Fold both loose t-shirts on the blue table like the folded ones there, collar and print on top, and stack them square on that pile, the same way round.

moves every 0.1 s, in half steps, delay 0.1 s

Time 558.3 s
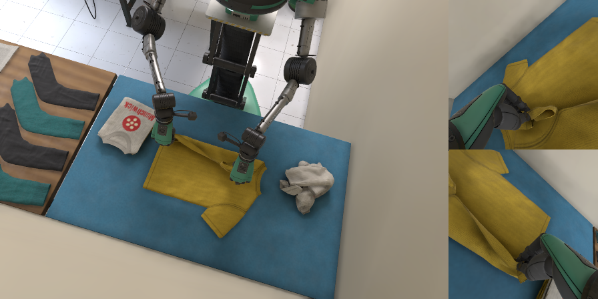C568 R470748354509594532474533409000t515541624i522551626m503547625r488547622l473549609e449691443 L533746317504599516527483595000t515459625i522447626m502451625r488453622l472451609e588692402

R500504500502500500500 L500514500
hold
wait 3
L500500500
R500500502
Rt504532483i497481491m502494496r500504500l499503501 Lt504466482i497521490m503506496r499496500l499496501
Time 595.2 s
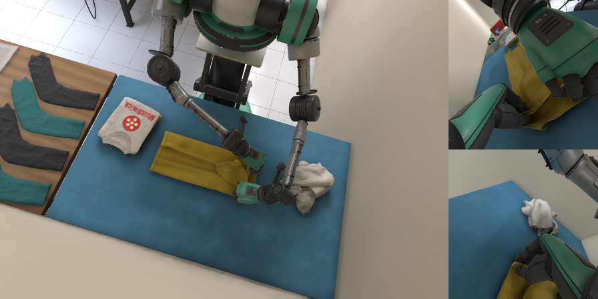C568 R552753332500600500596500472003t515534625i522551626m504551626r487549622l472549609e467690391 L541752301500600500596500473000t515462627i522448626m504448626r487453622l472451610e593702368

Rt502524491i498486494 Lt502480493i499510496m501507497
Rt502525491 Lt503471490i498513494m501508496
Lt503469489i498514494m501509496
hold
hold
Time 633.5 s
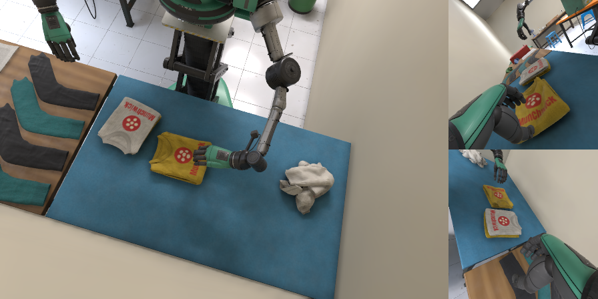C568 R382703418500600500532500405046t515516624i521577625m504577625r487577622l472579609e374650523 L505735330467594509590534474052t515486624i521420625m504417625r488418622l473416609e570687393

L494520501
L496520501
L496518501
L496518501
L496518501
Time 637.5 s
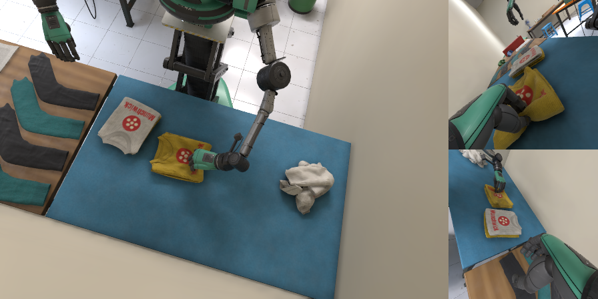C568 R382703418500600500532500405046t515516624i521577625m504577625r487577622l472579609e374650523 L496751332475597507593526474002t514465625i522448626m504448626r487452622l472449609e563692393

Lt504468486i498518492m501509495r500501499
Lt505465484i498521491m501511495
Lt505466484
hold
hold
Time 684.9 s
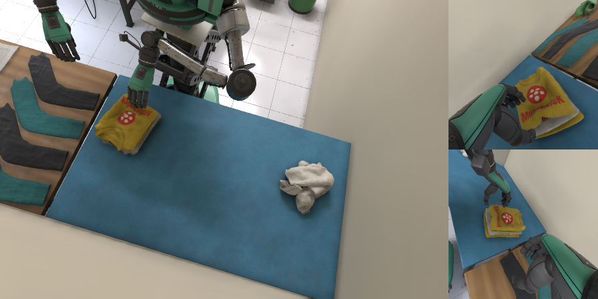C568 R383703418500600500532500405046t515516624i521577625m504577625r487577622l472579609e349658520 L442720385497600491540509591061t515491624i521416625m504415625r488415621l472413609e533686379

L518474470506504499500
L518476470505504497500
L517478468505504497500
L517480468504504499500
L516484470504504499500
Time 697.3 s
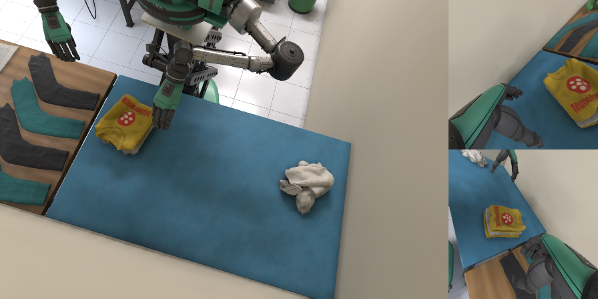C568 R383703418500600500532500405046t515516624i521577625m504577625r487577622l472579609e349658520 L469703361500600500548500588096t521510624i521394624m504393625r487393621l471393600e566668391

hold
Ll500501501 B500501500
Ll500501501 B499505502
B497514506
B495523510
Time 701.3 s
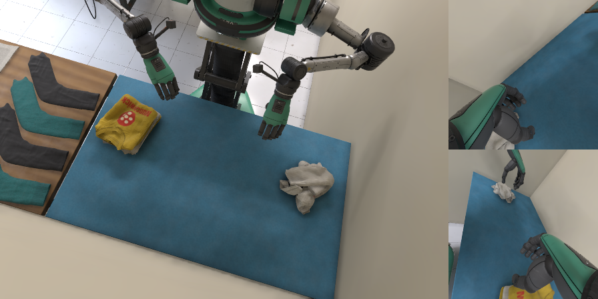C568 R471704383502600498559498419046t515516624i521577625m504577625r487577622l472579609e401668467 L555703350500600500531500595048t515485624i521423625m504420625r488422621l472420609e642665405

R551500471498488498500 L523498493t500501500i500499500m500501500
R551500471498488498500 L523500493500498500500i500499500
R552500473498488500500e520512442 L523500493
R552502473498490500500e522508443 L523500493
R553502471498490498500 L525500493
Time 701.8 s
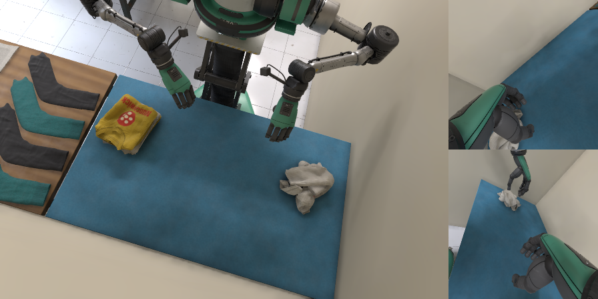C568 R484704375503600498567497426046t515516624i521577625m504577625r487577622l472579609e406674450 L561703348500600500530500595045t515483624i521424625m504423625r488422621l472420609e645663410

R553502471498488498500 L523500495500498500500
R553498471496488497500 L523498493
R552500473496490497500 L523500493
R550500473498490498500 L523500495
R550500473498490500500 L521498495
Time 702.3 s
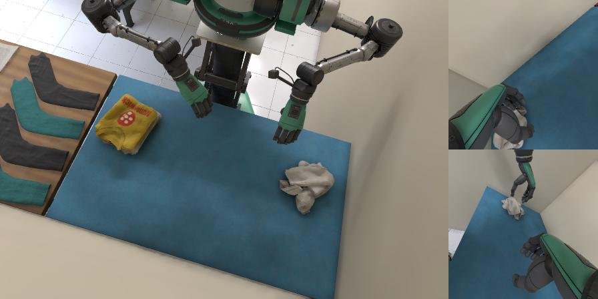C568 R500705366505600497575494434046t515516624i521577625m504577625r487577622l472579609e416677433 L568703345500600499529500596045t515483624i521423625m504423625r488422621l472420609e648660416

R548500472498490500500 L523498493500498500500
R546502474498490498500 L521500493
R544500476498490498500 L519500495
R544500478498490498500 L519500497
R541500480498492498500 L519500497
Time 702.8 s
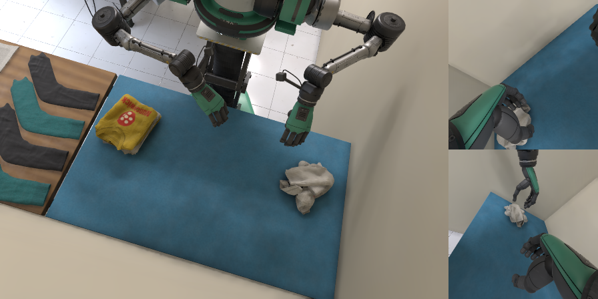C568 R512705360506600497580493441046t515516624i521577625m504577625r487577622l472579609e423678424 L573703344500600500528500596045t515483624i521423625m504423625r488422621l472420609e649658419

R537500481498492498500 L517500496500498500500
R533500482498492500500 L515498496
R531500482498494500500e525494479 L513498496
R528500486498496500500e521494483 L513500496
R522500489498496498500e518498486 L510500497
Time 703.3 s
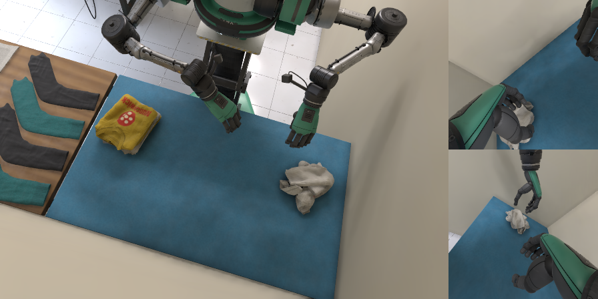C568 R521706354507600496584492447046t515516624i521577625m504577625r487577622l472579609e432678417 L577703343500600500528500596045t515483624i521423625m504423625r488422621l472420609e650656422

R513500494
hold
R498498500500500500500
R498500500
L500500500
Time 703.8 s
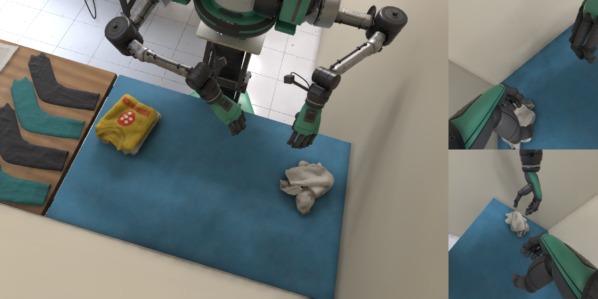C568 R525706353508600496585491449046t515516624i521577625m504577625r487577622l472579609e434678415 L579703342500600500528500596045t515483624i521423625m504423625r488422621l472420609e650656423

hold
B501500504
B503501516
B506502534
B508503549
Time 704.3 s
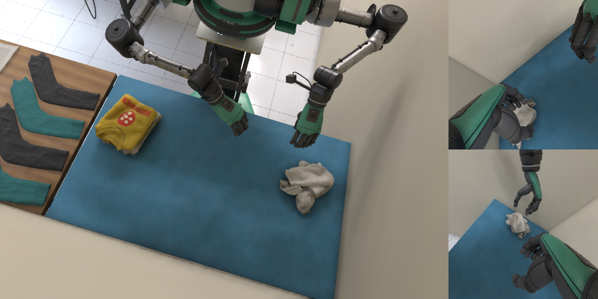C568 R528706352508600496587491451046t515516624i521577625m504577625r487577622l472579609e435678412 L583703343500600500525500597045t515483624i521423625m504423625r488422621l472420609e651656424

B510504560
B511505566
B511505566
B510505560
B508504550
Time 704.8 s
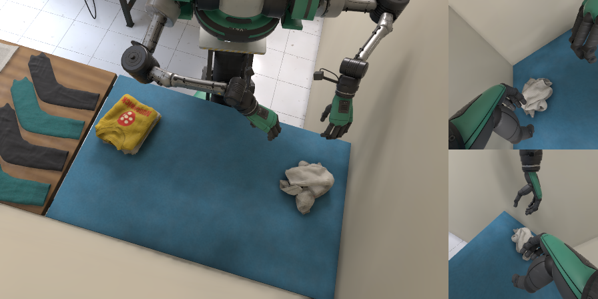C568 R556706348508600498596491472046t515516624i521577625m504577625r487577622l472579609e451678388 L611703352500600500502500600045t515483624i521423625m504423625r488422621l472420609e659656446

B506503536
B503501518
hold
hold
hold
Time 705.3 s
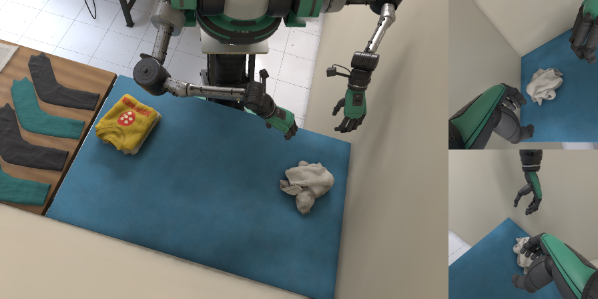C568 R567706349508600498598492481046t515516624i521577625m504577625r487577622l472579609e461678376 L621703358500600500493500600045t515483624i521423625m504423625r488422621l472420609e661656458

hold
hold
R503500494500504500500m500501500 Lt500498500i500502500m500503500r500503500l500503500
R504500488502510500500 L502500500500498500500t500493500i500504500m500501500
R506500485502514500500 L502500498t500498500i500502500m500501500r500502500
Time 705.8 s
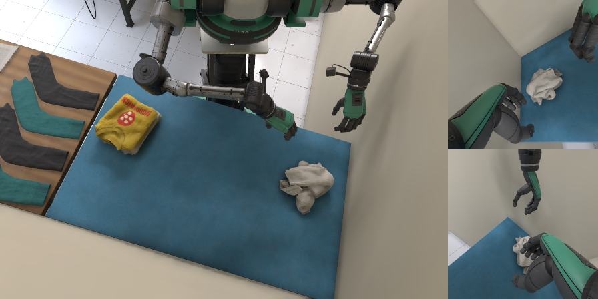C568 R567706348509600498597491479046t515516624i521577625m504577625r487577622l472579609e460678377 L621703358500600500493500600043t515482624i521424625m504424625r488424622l472422609e661656458

R508500483502516500500 L504500499500498500500t500494500i500503500m500501500
R509502481502518500500 L504500499500498500500t500502500i500499500
R509504479502518500500 L505500497500496500500i500499500
R509506477502520500500 L505502497
R510506475502522502500 L505502497500498500500
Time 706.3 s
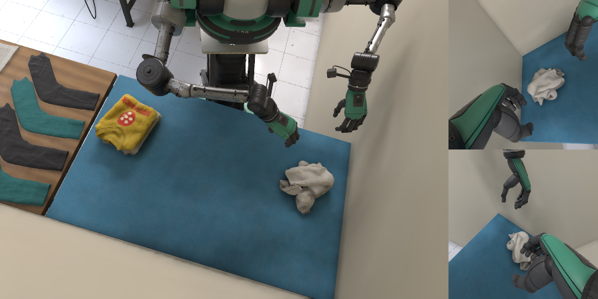C568 R569707343508600499593492464046t515516624i521577625m504578625r487577622l472579609e463678376 L622704357500600500490500600040t515480624i521426625m504426625r488425622l472423609e661656457

R512508475504522503500 L506500499500496500500
R512510475504524501500 L506500499500496500500
R512512473502524500500 L506502499500496500500
R512512473502526500500 L505502497500496500500
R512512473504526501500 L505500497500496500500
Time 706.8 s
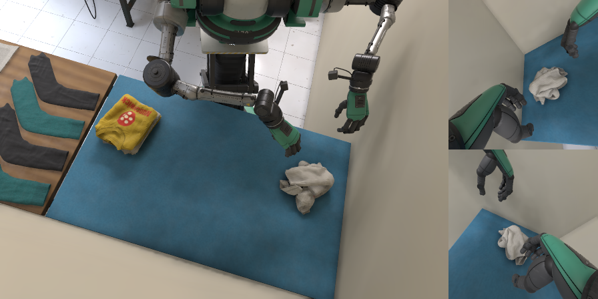C568 R572709336507600501583495444046t515516624i521577625m504578625r487577622l472579609e468677375 L624704357500600500487500599040t515481624i521426625m504426625r488425622l472423609e661656457

R512514473504526501500 L506500497500496500500
R512518473502526502500 L506502497500496500500
R514518474502528502500 L506502497500496500500
R514518474504528501500 L506500497500496500500
R512520473504528501500 L506500497500496500500
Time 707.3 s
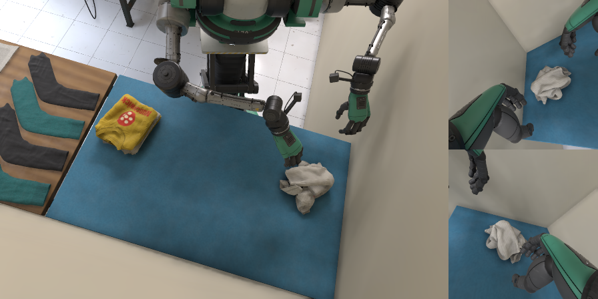C568 R575714329506600502566498425046t515516624i521577625m504578625r487577622l472579609e476678374 L625705356500600500483500599040t515481624i521426625m504426625r488425622l472423609e661657456

R512520473502526500500 L506500497500496500500
R514518476502526500500 L506502497500496500500
R513520478502524500500 L505502497500496500500
R511524477502522500500e528498502 L504500499500496500500
R509526477500520498500e526500504 L506500499500496500500
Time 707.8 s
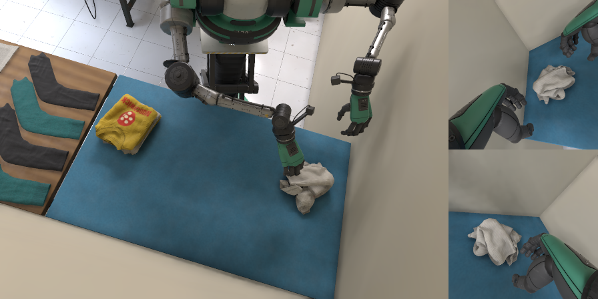C568 R578720322507600504546500411046t515516624i521577625m504578625r487577622l472579609e484678375 L627705355500600500480500598040t515481624i521426625m504426625r488425622l472423609e661657456

R511526479500518498500e525504506 L506500497
R511526481500518498500e525504506 L505500497500498500500
R510530483500518498500e526500504 L504502499500496500500
R510528483498516498500e524490503 L505500497
R508526485500514500500e524486503 L505500497500496500500
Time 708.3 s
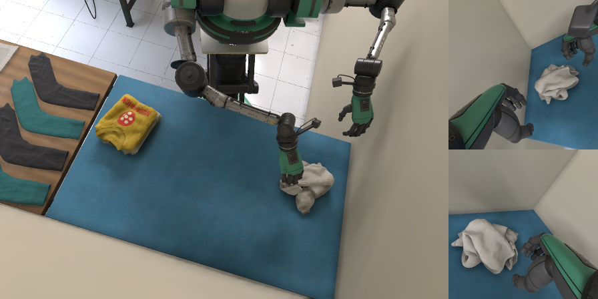C568 R581727316509600503530500405046t515516624i521577625m504578625r487577622l472579609e492678376 L629705354500600500477500597040t515481624i521426625m504426625r488425622l472423609e661657455

R506524487500514500500e524490503 L504500499
R506524489500514498500e522496505 L502500500500498500500
R506520489500512498500 L502500498
R505516491500508500500 L502500498500498500500
R503512496500504500500
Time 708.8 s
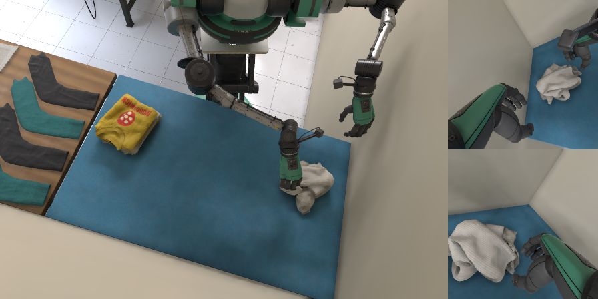C568 R583734312510599502518501402046t515516624i521577625m504578625r487577622l472579609e499677378 L630706353500600500474500597040t515481624i521426625m504426625r488425622l472423609e661657455

hold
hold
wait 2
R498500498500502500500t500499500i500501500m500501500r500502500l500501500
R497502495
R497506495500502500500l500501500
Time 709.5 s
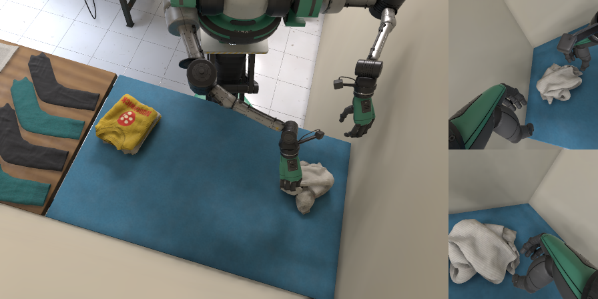C568 R583735312510599502517500401047t515516624i521578625m504578625r487578622l472580609e500677378 L630706353500600500474500597040t515481624i521426625m504426625r488425622l472423609e661657455

R497508495500504502500
R495508495500504502500
R495508495500504502500
R494510497500504500500
R494512497500504500500
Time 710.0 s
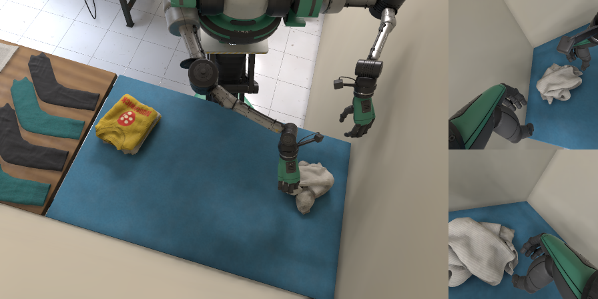C568 R582737311509600502514501401048t515516624i521578625m504578625r487579622l472580609e501678379 L630706353500600500474500597040t515481624i521426625m504426625r488425622l472423609e661657455

R495514495500504502500
R495514495500506502500
R497516495500506502500
R497518495500506502500
R496518497
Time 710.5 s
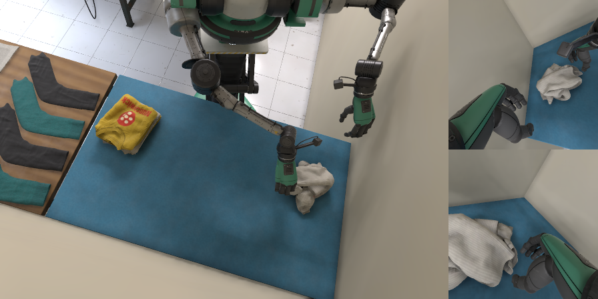C568 R580741310508600501510501400048t515516624i521578625m504578625r487579622l472580609e503679379 L630706353500600500474500597040t515481624i521426625m504426625r488425622l472423609e661657455

R496518499498504502500
R498518500498506502500
R500518500
R500520500500502500500
R500520500
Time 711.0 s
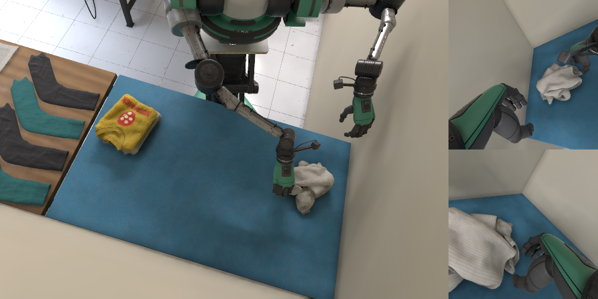C568 R580746309507600500506500400048t515516624i521578625m504578625r487579622l472580609e506682382 L630706353500600500474500597040t515481624i521426625m504426625r488425622l472423609e661657455

R500520500
R500518500
R502518500
R502516500
R500514500
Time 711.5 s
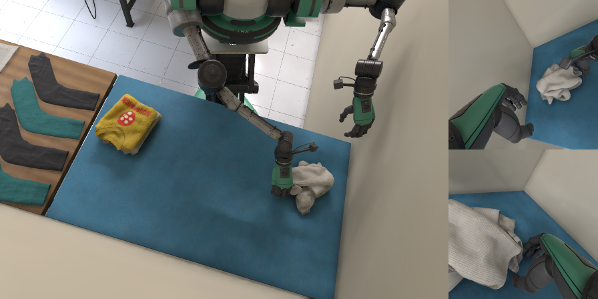C568 R580751309507600500505500400048t515516624i521578625m504578625r487579622l472580609e508683383 L630706353500600500474500597040t515481624i521426625m504426625r488425622l472423609e661657455

R500512498
hold
R500504502
Rm500501501
hold
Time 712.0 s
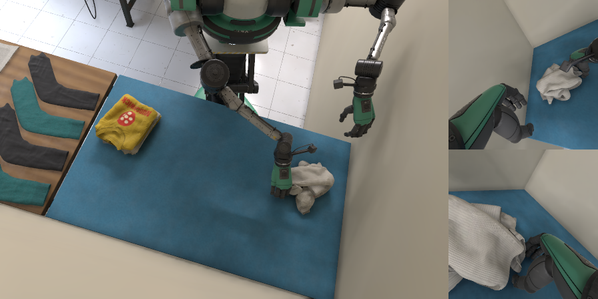C568 R580753309507600500505499400047t515516624i521578625m504578624r487579622l472580609e509684384 L630706353500600500474500597040t515481624i521426625m504426625r488425622l472423609e661657455

Rt500503500i500498500m500499501r500497500l500496500
R502502500t500505500i500495500m500496501r500495500l500494500 L500500500
R504502501r500495500l500494500
Rt500505500i500496500m500496500r500494500l500494500
Rt500504500i500496500m500495500r500494500l500495500
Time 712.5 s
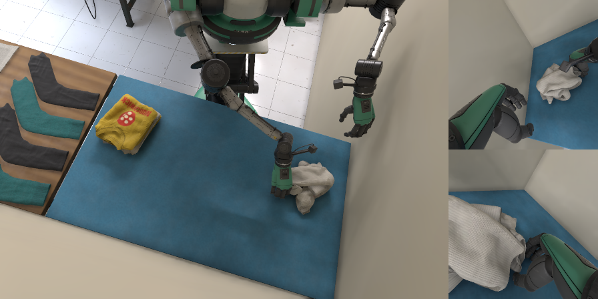C568 R581753309507600500505499400039t515520624i521574625m504575625r487574622l472574609e510684385 L630706353500600500474500597040t515481624i521426625m504426625r488425622l472423609e661657455

Rt500504500i500496500r500494500l500495500
Rt500504500i500496500m500496500r500494500l500495500
Rt499504500i500496500m500496500r500494500l500495500
Rt499505500i500496500m500496500r500494500l500495500
Rt500505500i500496500m500496501r500494500l500495500
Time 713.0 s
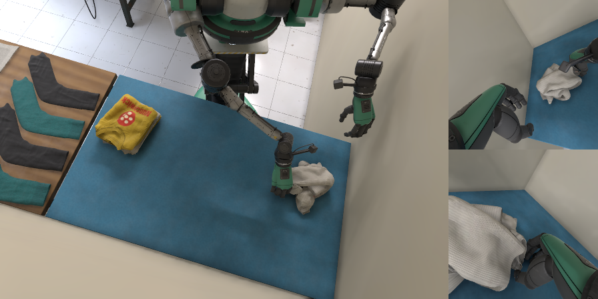C568 R581753309507600500506499400026t515527625i521567625m504569625r487564622l472565609e510684385 L630706353500600500474500597040t515481624i521426625m504426625r488425622l472423609e661657455

Rt500505500i500496500m500496501r500494500l500495500
Rt500505500i500496501m500496501r500494500l500495500
Rt500505500i500496500m500495500r500494500l500495500
Rt500505500i500494500m500495500r500494500l500495500
Rt500505500i500493500m500495500r500494499l501495500
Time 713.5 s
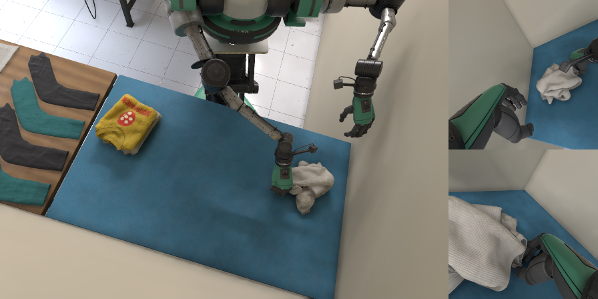C568 R581753309507600500506499400014t515533625i521561626m504564625r487555622l472558609e510684385 L630706353500600500474500597040t515481624i521426625m504426625r488425622l472423609e661657455

Rt500505500m500495500r500494499l501495500
Rt500505499i500493499m500495500r500495500l500495500
Rt500506499i500493499m500495500l500495500
Rt500505500i500493499m500496500l500496500
Rt500505500i500493499m500496501
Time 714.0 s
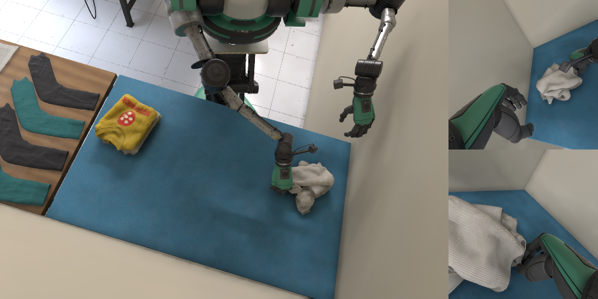C568 R581753309507600500506499400002t515539625i521554626m504557625r487548622l472550609e510684385 L630706353500600500474500597040t515481624i521426625m504426625r488425622l472423609e661657455

Rt500504500i500497499m500496501
Rt500502499m500495500
Rm500495500
Rm500495500
Rt501510497i500494498m500500499
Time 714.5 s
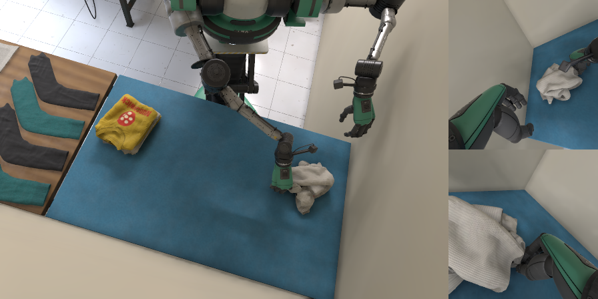C568 R581753309507600500506500400000t514537626i521552626m504550625r487547622l472549609e510684385 L630706353500600500474500597040t515481624i521426625m504426625r488425622l472423609e661657455

Rt502522493i499488496m500498498
R496500501t504531487i498483493m501496497
R492496501502498500500t504534485i497482492m501495497
R488490502500496500500
R488486502500494500500
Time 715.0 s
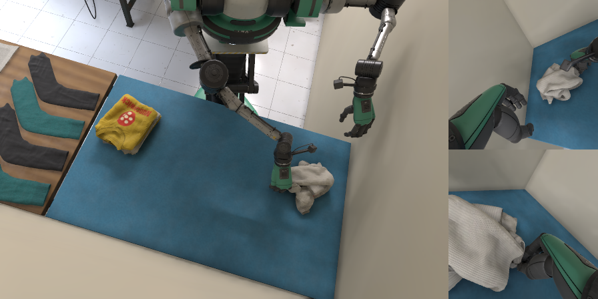C568 R580753309507600501506500400000t514541625i523552626m505547623r487547622l472549609e509684384 L630706353500600500474500597040t515481624i521426625m504426625r488425622l472423609e661657455

R486486502500494500500m500496498
R485486504500494500500e466492483
R483486506500494500500
R483486506500492500500
R481484503500492500500
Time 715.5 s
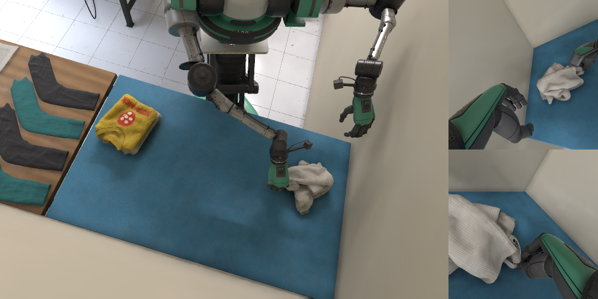C568 R575749310507600501513500401000t514542625i523552626m505548623r487547622l472549609e497683379 L630706353500600500474500597040t515481624i521426625m504426625r488425622l472423609e661658455

R479486505500492500500
R479490505502492500500
R479492505502492500500
R477494507500492500500
R475494507500492500500
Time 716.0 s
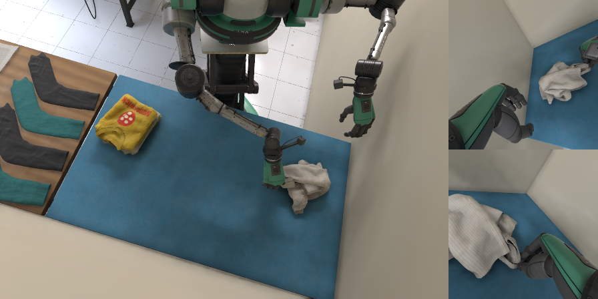C568 R570746312507600501520500402000t514542625i523552626m505548623r487547622l472549609e488682376 L630706353500600500474500597040t515481624i521426625m504426625r488425622l472423609e661658455

R473494506500492500500
R475492507500492498500
R475492507500492498500
R475494509500492500500
R473494508500492500500e464490497
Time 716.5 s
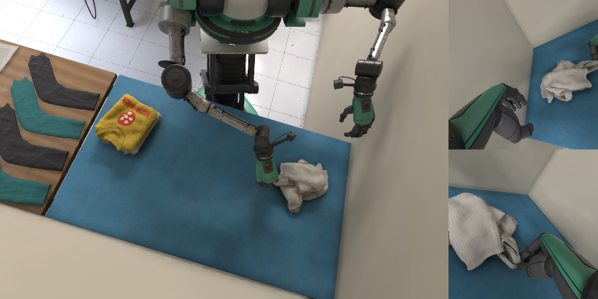C568 R564745313507600502527500404000t514542625i523552626m505548623r487547622l472549609e479682376 L630706353500600500474500597040t515481624i521426625m504426625r488425622l472423609e661658455

R473494508500492500500
R473496508502494500500
R475498509502494500500
R475496507500492500500
R475496507500492500500
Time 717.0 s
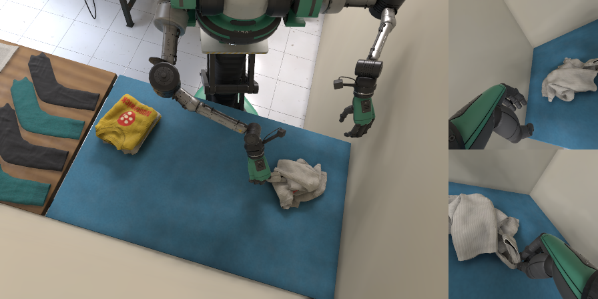C568 R557744316507600503533500406000t514542625i523552626m505548623r487547622l472549609e470681376 L630706353500600500474500597040t515481624i521426625m504426625r488425622l472423609e661658455

R475496507500494500500
R475498507500494500500
R477498507500494500500
R479498507500494500500
R479498505500494500500
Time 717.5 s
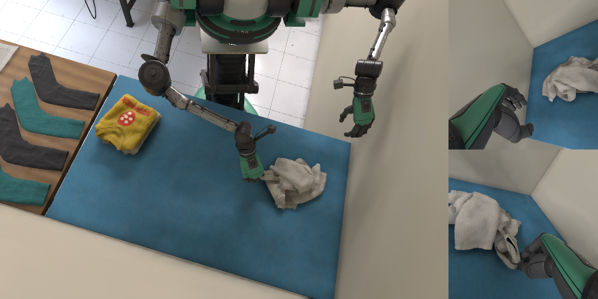C568 R550743318507600503539500408000t514543625i523552626m505548623r487547622l472549609e462681377 L630706353500600500474500597040t515481624i521426625m504426625r488425622l472423609e661658455

R481500505
R483500506500496500500
R485500504
hold
hold
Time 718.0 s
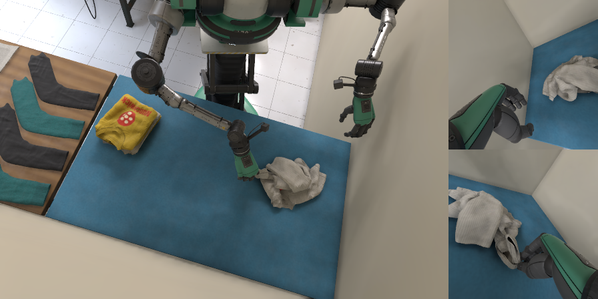C568 R546743319507600503542500409000t514543625i524552626m505548623r487547622l472549609e457680378 L630706353500600500474500597040t515481624i521426625m504426625r488425622l472423609e661658455

hold
hold
L499504490500502500500m500499500r500503500l500503500
R498498500500498500500 L499510478t501492499i500504499m500502500
L500516470500504500500t500498500i500502500r500502500
L499518465500504500500t500494500i500503500m500501500r500501500
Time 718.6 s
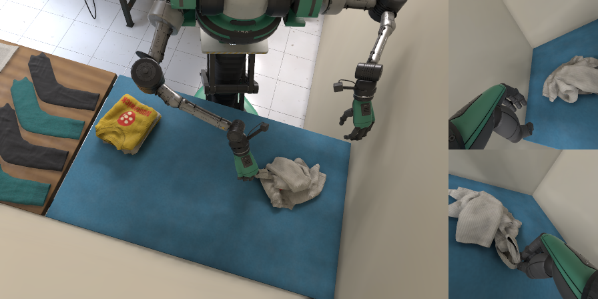C568 R545743319506600503543500410000t514543625i524552626m505548623r487547622l472549609e457680378 L630707350500600500475500597036t516477624i521428625m504426625r488427622l472426609e661659452

L499520464500504500500t501485497i500508499m500504499
L499522462500506500500t500499500i500501500m500501500
L500526460498506500500t499505501
L500528458498506500500i500496501
L500530458498506500500
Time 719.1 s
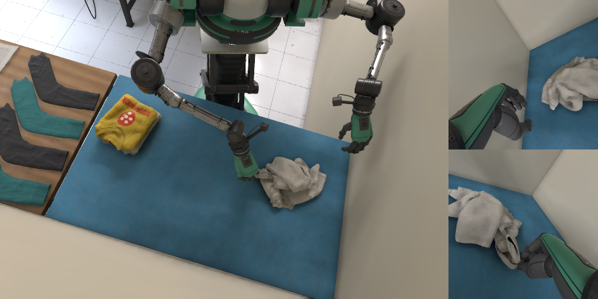C568 R545743319506600503543500410000t514543625i524552626m505548623r487547622l472549609e457680378 L629714338500600500481500598032t515476624i521430625m504428625r488428621l472426609e660666441

L500534458500506500500t500502500
L500536460500508498500
L499538462498508498500
L499538464498506500500
L497538465498506500500
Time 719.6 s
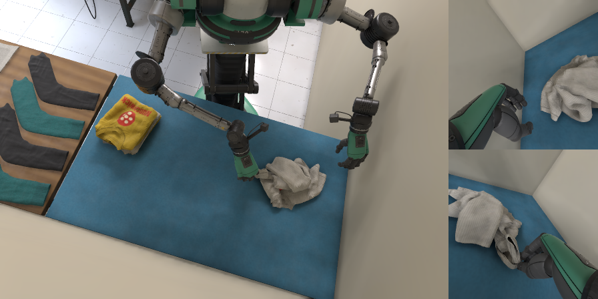C568 R545743319506600503543500410000t514543625i524552626m505548623r487547622l472549609e457680378 L629724328500600500487500599034t515478624i521429626m504428625r488428621l472426609e657673432

L499538467500506500500
L498540469500508500500
L498540473498508500500
L497540475498506500500
L499540480500506500500e489512480
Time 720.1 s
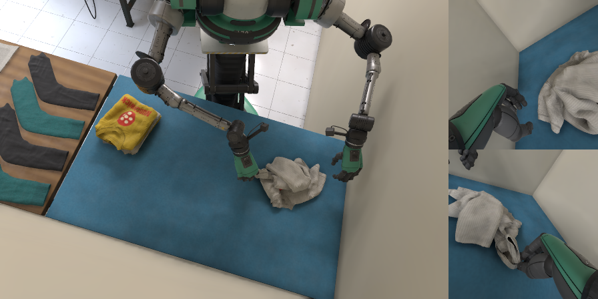C568 R545743319506600503543500410000t514543625i524552626m505548623r487547622l472549609e457680378 L629735320500600500494500600034t515478624i521429626m504428625r488428621l472426609e653678425

L499538482500506500500e488510482
L500536484498506500500e490512484
L498534488498504500500
L497530490500504500500
L499522492
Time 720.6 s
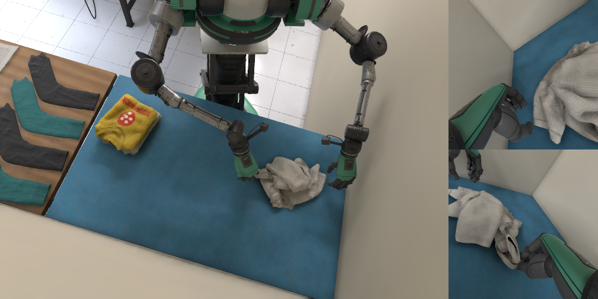C568 R546743319506600503543500410000t514543625i524552626m505548623r487547622l472549609e457680378 L628744316500600500499500600034t515478624i521429626m504428625r488428621l472426609e650681421

L501514496
hold
hold
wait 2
L498498502500504500500
L496498501500506500500
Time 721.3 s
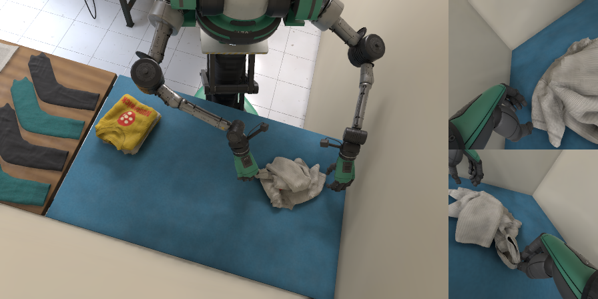C568 R545743319506600503543500410000t514543625i524552626m505548623r487547622l472549609e457680378 L628747315500600500499500600034t515478624i521429626m504428625r488428621l472426609e649682420

L494500501500508500500
L494500503498510500500
L492502503498510500500
L494502503500510500500
L494504503500512500500
